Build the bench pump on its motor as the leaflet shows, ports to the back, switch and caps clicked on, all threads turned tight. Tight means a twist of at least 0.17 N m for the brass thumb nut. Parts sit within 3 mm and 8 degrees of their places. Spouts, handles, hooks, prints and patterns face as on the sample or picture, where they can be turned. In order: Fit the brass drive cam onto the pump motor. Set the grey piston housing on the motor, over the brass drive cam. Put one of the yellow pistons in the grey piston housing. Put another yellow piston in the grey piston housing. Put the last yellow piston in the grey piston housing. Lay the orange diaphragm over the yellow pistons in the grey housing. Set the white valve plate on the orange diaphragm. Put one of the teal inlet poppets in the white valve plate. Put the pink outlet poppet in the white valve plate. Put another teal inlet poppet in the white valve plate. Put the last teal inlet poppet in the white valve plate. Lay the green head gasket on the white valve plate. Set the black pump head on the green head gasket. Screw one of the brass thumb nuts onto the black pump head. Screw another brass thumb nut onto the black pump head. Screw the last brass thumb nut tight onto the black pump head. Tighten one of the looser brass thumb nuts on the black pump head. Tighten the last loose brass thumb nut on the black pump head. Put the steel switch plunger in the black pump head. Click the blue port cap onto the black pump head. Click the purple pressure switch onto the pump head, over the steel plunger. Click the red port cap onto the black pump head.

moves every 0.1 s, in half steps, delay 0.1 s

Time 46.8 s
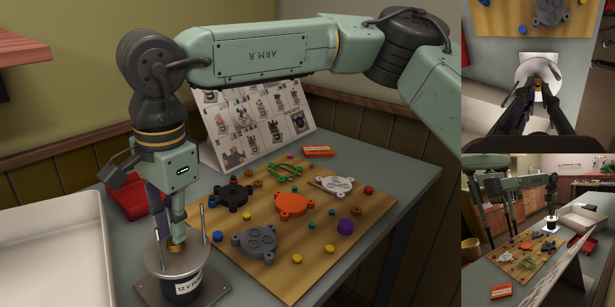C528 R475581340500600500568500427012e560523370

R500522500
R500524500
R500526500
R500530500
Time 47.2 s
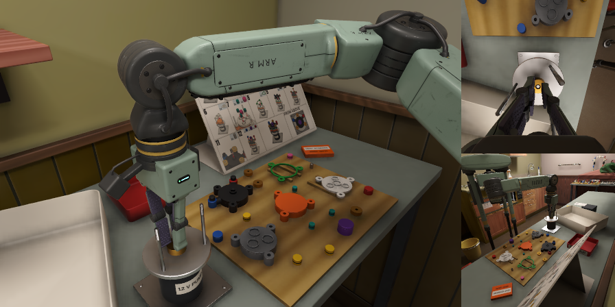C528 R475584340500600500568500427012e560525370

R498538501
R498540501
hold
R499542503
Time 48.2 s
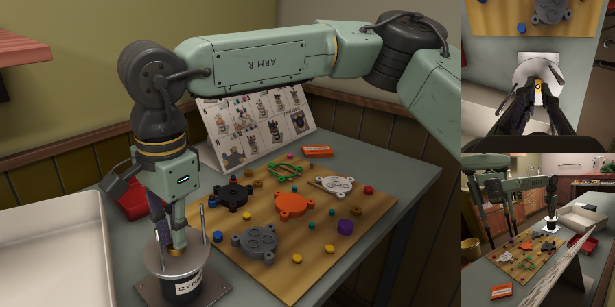C528 R475584340500600500568500427012e560524370

R500406500
R505394502500502500540
R519410511500506500540
R537440522500508500540
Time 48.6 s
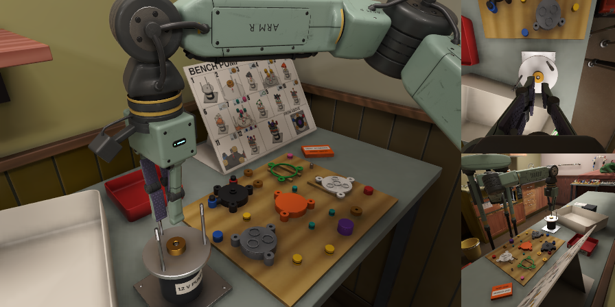C528 R476566340500600500567500426016e562516367

R561476535500512500540
R579510544499516498540
R586540549499520498540
R583560547499522498540
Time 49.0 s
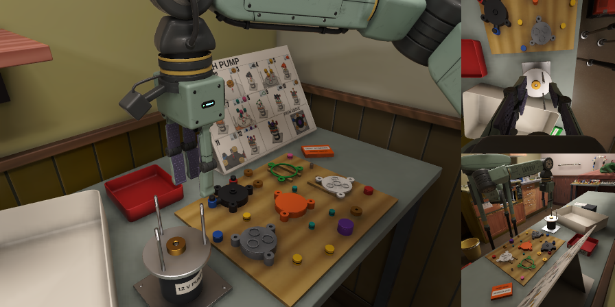C528 R491564349500600500559500419054e578516368

R576578543500522500540
R567586536500522500536
R555596531500522500500
R544600526500520500500
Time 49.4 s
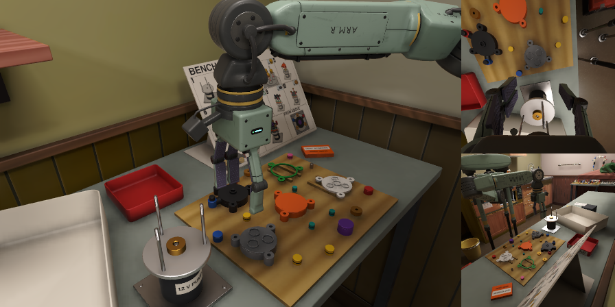C528 R504579356500600500547500412086e594524370

R530596516500516500500
R520586510500512500500
R512564505500508500500
R504540503
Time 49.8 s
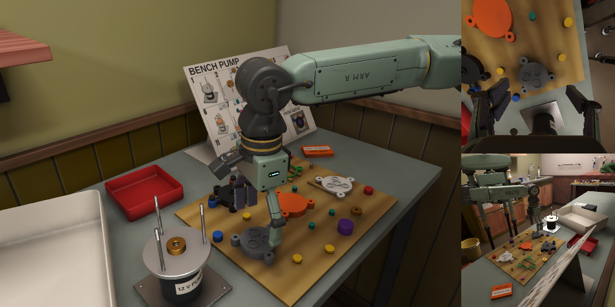C528 R510598359500600500537500407099e599532371

R500516500
R500508500
R500502500
hold
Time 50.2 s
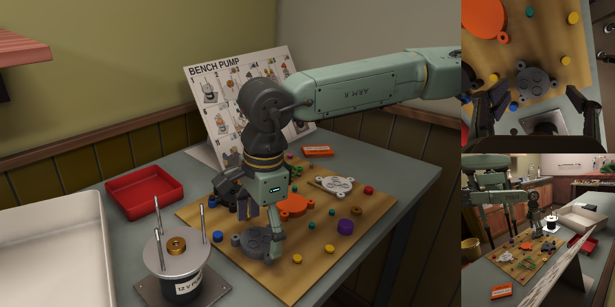C528 R510602359500600500536500407099e599533371

hold
R500506500
R501514502
R501524502
R499530503
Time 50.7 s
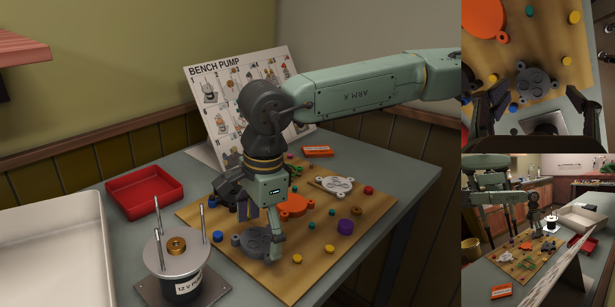C528 R510603359500600500536500407099e599534371

R498526501
R500518500500502500480
R502508499
hold
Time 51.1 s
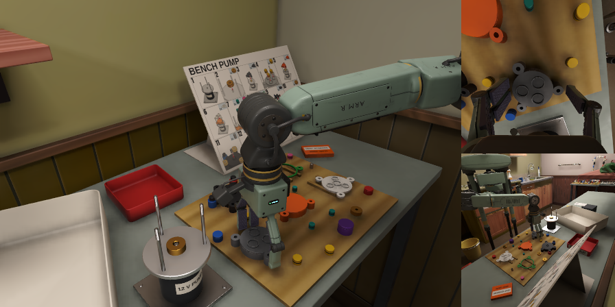C528 R510608360500600500536500407096e599536372

R500502500
R500502500
hold
hold
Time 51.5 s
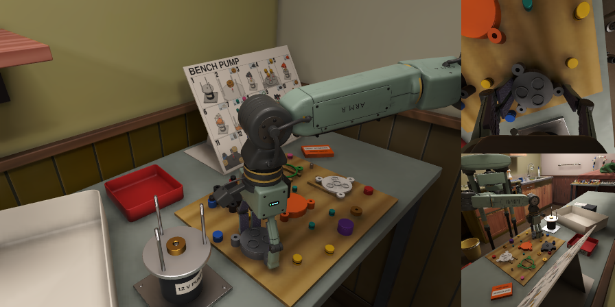C528 R510608360500600500536500407087e599536372

R500490500500500500490
R500476500500504500500
R498454501500522500500
R497436499500544500500
